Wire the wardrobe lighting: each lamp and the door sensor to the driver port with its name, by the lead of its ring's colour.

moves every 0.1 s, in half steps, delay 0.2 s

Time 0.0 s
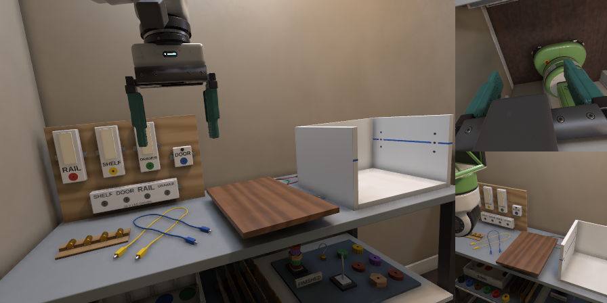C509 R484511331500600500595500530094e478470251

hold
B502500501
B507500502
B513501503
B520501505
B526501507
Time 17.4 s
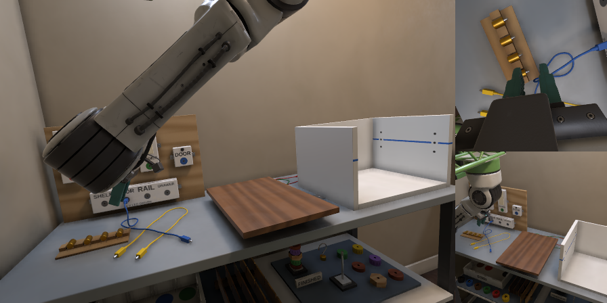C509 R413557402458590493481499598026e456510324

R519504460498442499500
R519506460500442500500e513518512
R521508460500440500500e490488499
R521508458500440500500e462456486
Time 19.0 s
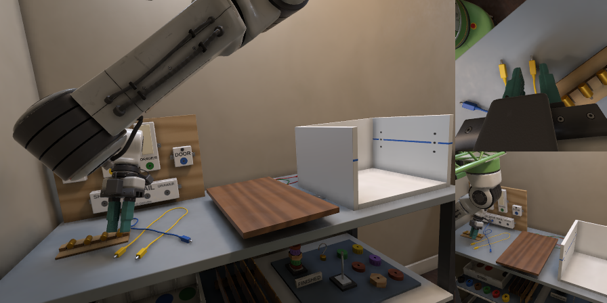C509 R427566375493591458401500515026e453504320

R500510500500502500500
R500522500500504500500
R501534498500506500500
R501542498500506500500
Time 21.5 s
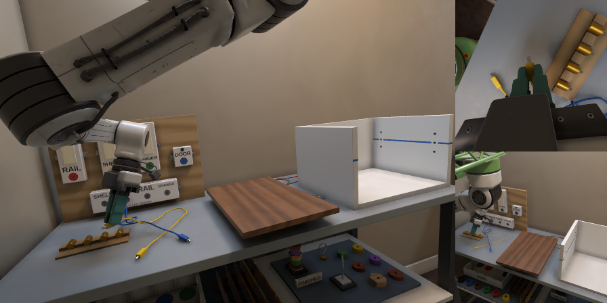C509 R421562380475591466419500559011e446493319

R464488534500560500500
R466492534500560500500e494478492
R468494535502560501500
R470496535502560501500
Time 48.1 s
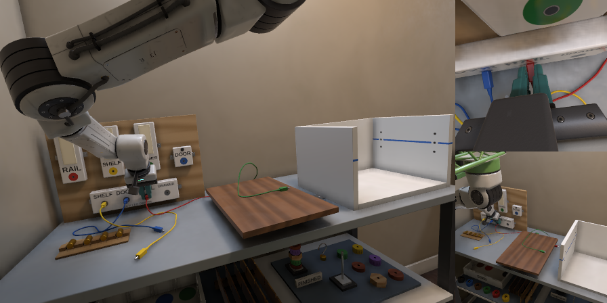C509 R420566440483582554595500530011e438484332

hold
hold
hold
R501498498
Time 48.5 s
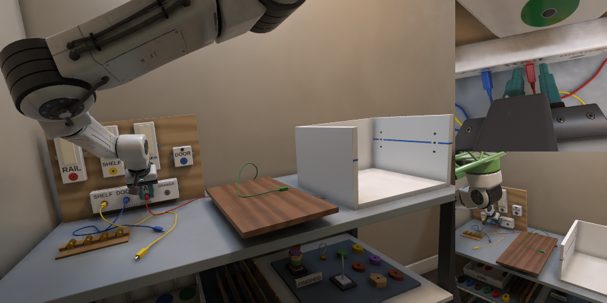C509 R420566440483582555595500530026e438484332

R501492496
R503484490
R511468480498492499500
R525456469495484497500
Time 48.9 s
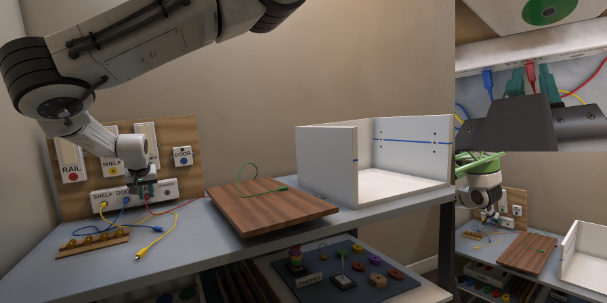C509 R420564439483582555595500530026e438484332

R547452463491472496500
R567458460487460493490
R587474469484450490500e503516513
R596490482481444487500e500530548
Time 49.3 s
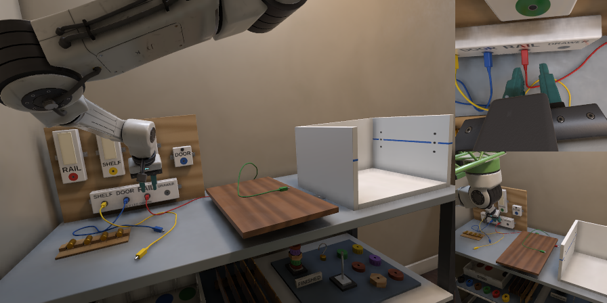C509 R430555432476585546588499547026e439481325

R601500500483440485500e502548577
R602504514485438486500e508558595
R601506527490438489500e519564608
R600506535494438492500e529564615
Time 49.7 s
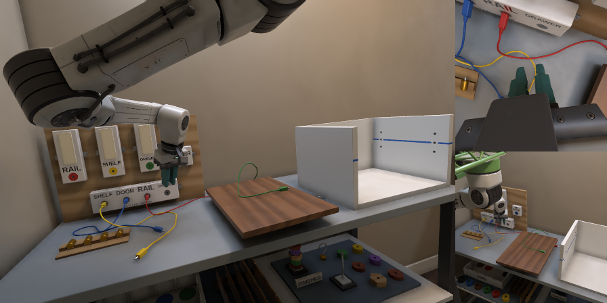C509 R450554431470592525561499579016e440490338

R596506544499436498500e540564622
R589506553499436504500e543542635
R578510566500438506500e537506648
R562514577500440508500e534476652
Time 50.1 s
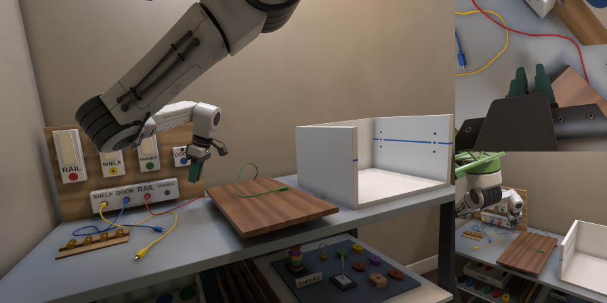C509 R467555438466593510525499597016e445500357

R541524579500448508500e535462640
R523528576500458506500e539470610
R504530563501470502500e537488570
R494526546500482500500e529502539
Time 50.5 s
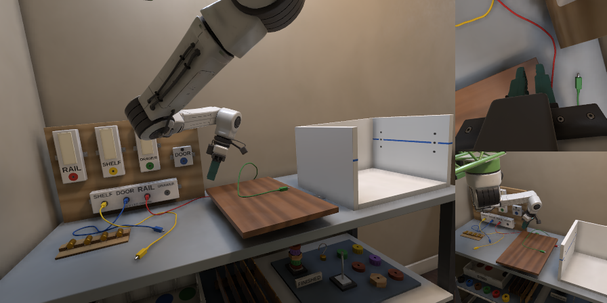C509 R478559454459591494485500599016e453498387

R493518527501492498500e516504519
R496510514
R497502505
R498500501502500501500
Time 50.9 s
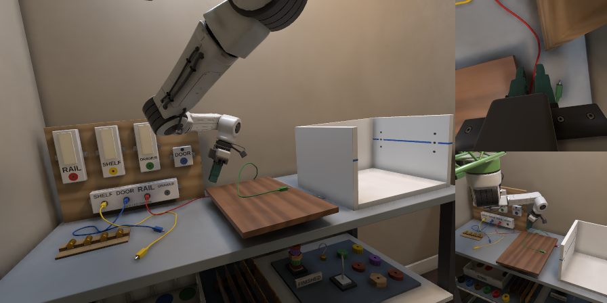C509 R478564462460591488473500596016e459497398

hold
hold
R500500500
R500504500
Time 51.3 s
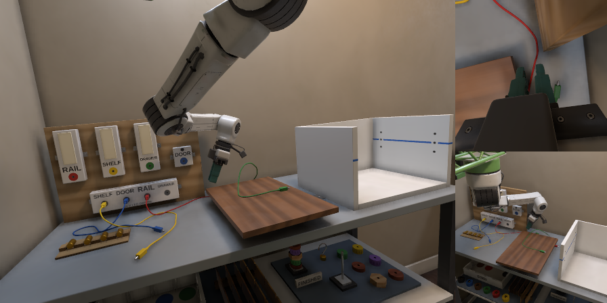C509 R478564463460591489473499596016e460497399

R498510499499498502500
R496520499499498504500
R496534499497498505500
R499544498497498503500
R501546498
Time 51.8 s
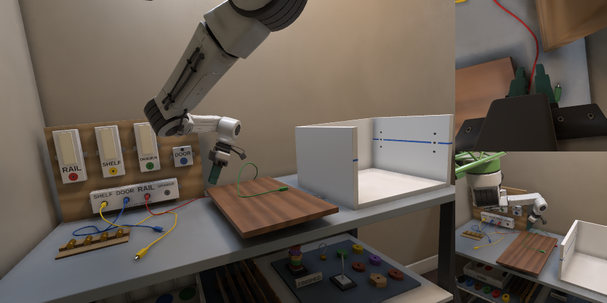C509 R477567463459590488472500596016e461498399

R501540498
R500530500e508508502
R500522500e505504503
R500514500e504502501
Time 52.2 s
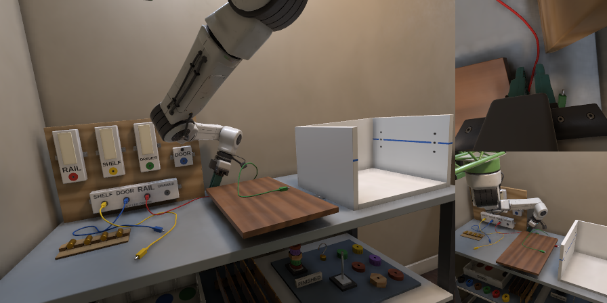C509 R477575463458590487471500596016e464502399

R502508499
hold
hold
R500500500500500500484
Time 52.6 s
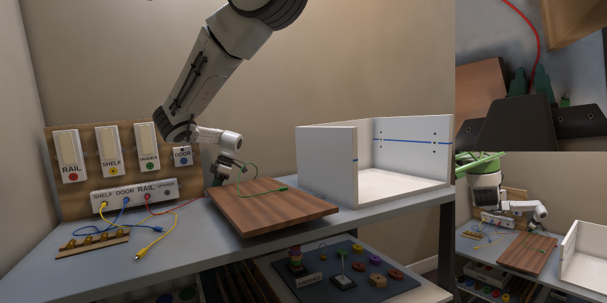C509 R477579462458590487471500596016e465502400

hold
hold
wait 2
R500500500
hold
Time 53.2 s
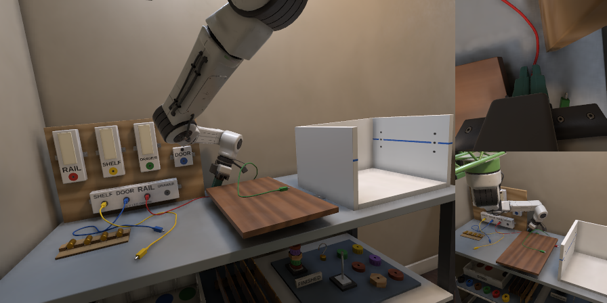C509 R477579463458590487471500596003e465502400

hold
R500496500
R500490500
R500476500
R500462500
R501450498
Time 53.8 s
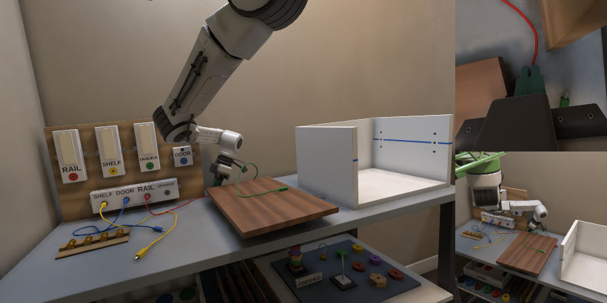C509 R477578463458590487471500596003e465502400

R500438494
R500430485500502500500e470470490
R500428475501506498500e458454487
R501430463501510496500e449438482
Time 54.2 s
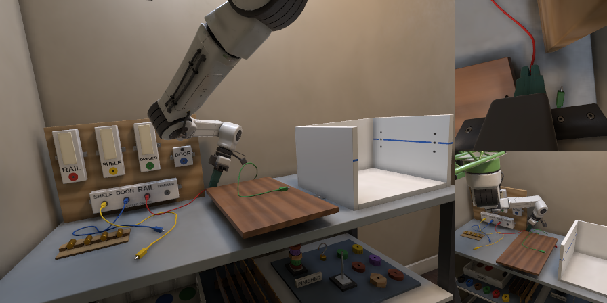C509 R477566462458590487471500596003e460497398

R501432451502512494500e448444470
R501436440500514494500e452460454
R499442434500516494500e457472445
R491448431500520494500
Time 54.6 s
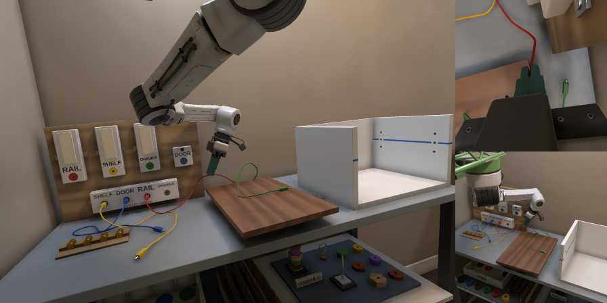C509 R477552453460591492479499598003e449486392

R480458428499522496500
R467470429499524498500
R454482430499528498500
R442492429499530498500e463464391
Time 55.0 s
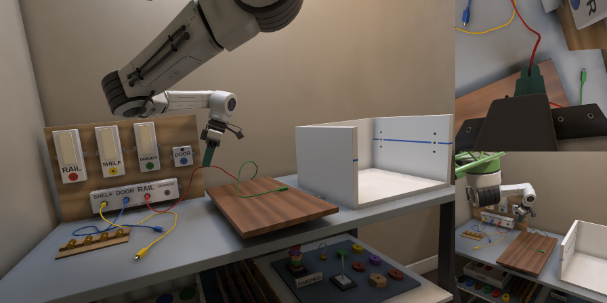C509 R474542439462593498494499600003e440481376

R434500429500532500500e467456382
R432504428500532500500e478458374
R430504430498532499500e487460370
R435508431498532499500e496462373
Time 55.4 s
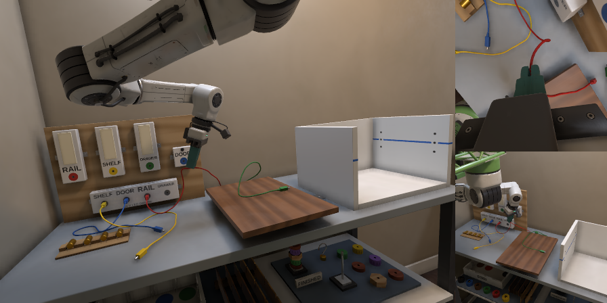C509 R462541424463593506516500599003e434473352

R446516432500532500500e506462382
R460526433500528500500
R473538437500524500500
R491552442500522500500
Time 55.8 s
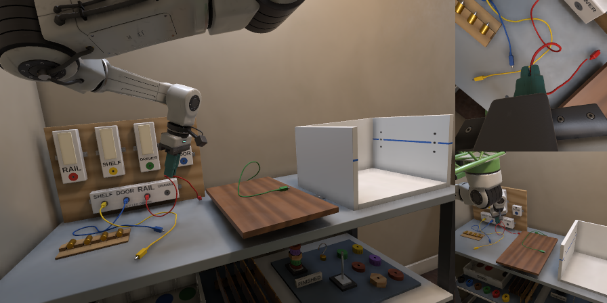C509 R450543411465593513536500593003e434467332

R506562446500520500500
R516568448500518500500e521518452
R520572447500518500500e521518460
R520570449500516500500
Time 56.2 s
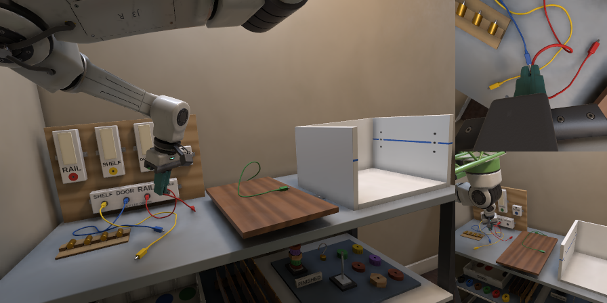C509 R448553399468593519551500586003e438467316

R519566451500514500500
R517558459500512500500
R516550465499508498500
R512538472498504499500
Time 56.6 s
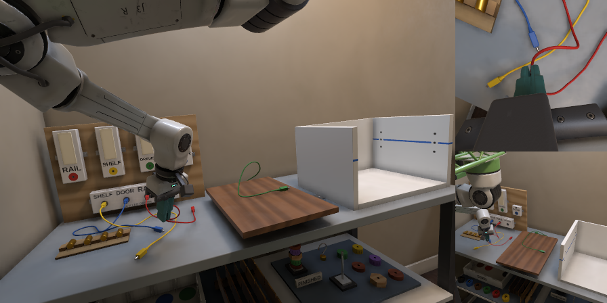C509 R451568388470593523561500579003e443472308

R508526479500502500500
R506516487
R502510492
R501504496500500500523
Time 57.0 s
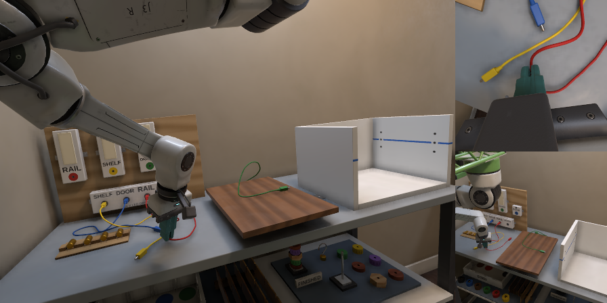C509 R454577382472593524564500577003e447476303

hold
hold
R500500500
hold
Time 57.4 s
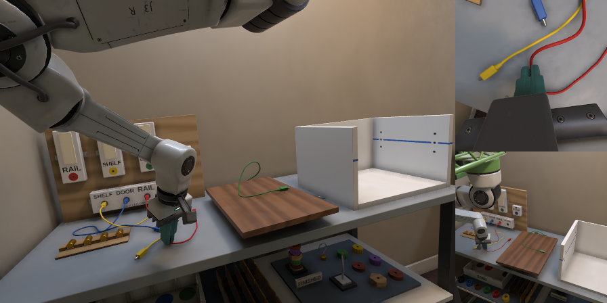C509 R454578381472593524564500577011e447476302

hold
hold
hold
hold
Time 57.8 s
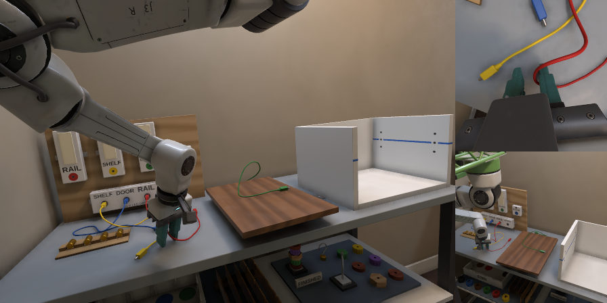C509 R454578381472593524564500577026e447476303

R500492500
R500484500
R501466504500504500500
R505448514500508500500e482458512
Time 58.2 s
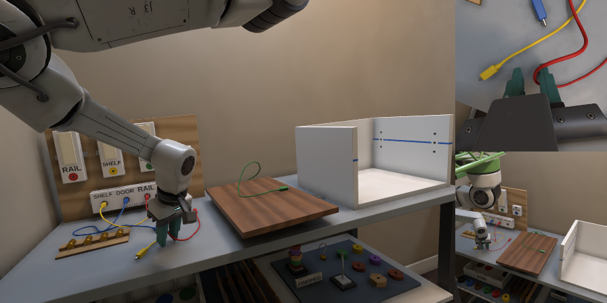C509 R454577381472593524564500577026e447476302

R508434533499514502500e470448527
R513432553501522502500
R520444582503534503500
R525462602504540501500
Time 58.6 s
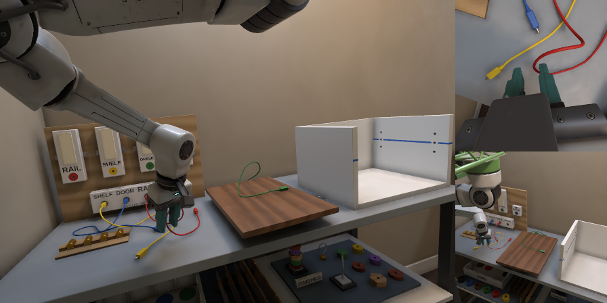C509 R455566386473593526570500571026e442466307

R529484615504544501500e471516587
R529502615503542503500e476530589
R526514604503536503500
R524522589502530501500
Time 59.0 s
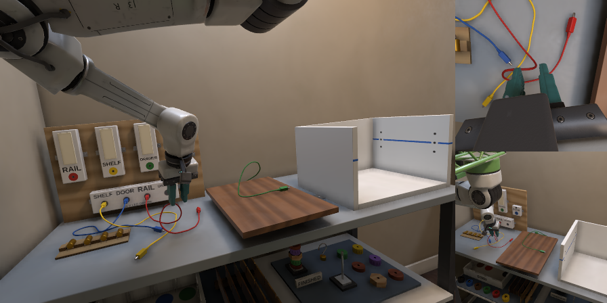C509 R461559407481592535588500548026e435467326

R517524562502520501500
R511524538502512501500
R506518518
R502512507
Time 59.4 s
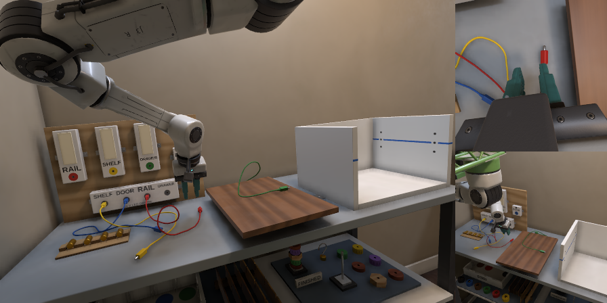C509 R465564424487591539595500531026e433471340

R499506502
R500502500
hold
hold
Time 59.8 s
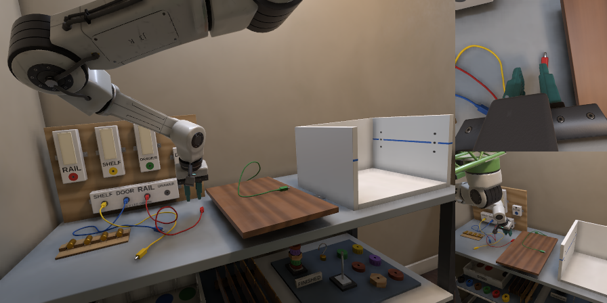C509 R465566426487591540595500530026e434472341

hold
hold
hold
hold
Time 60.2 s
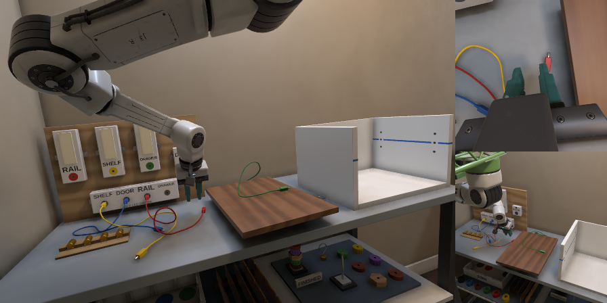C509 R466566426487591540595500530026e434472341

hold
hold
hold
hold
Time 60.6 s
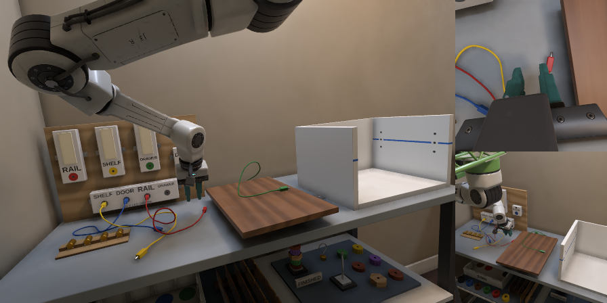C509 R465566425487591540595500530026e434472341

hold
hold
R502500501500502500500
R508504502500508500500
